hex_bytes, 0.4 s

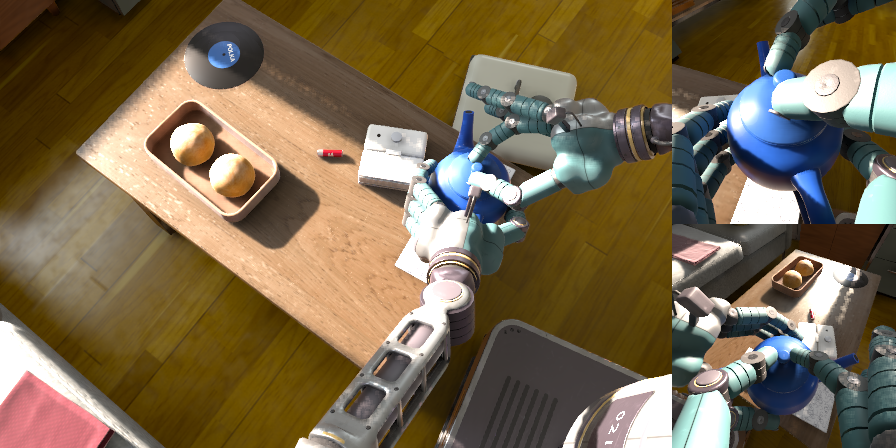R 212 995 480, -80 60 10, 10 -3 99, 17, tips 0 -24 232, 37 138 227, 0 21 234, -37 138 227. L 198 1100 469, 23 57 79, 96 1 -28, 147, tips 0 90 231, 37 -80 234, 0 -85 234, -37 -74 235. Camera 1727, -5 93 35, 100 5 0

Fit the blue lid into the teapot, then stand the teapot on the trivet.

8388067D1800800800E4E80079F8118007DD82080087E81C8007DD8207FB7FD8007FB80B7F4581800800800800800800800800800800800800
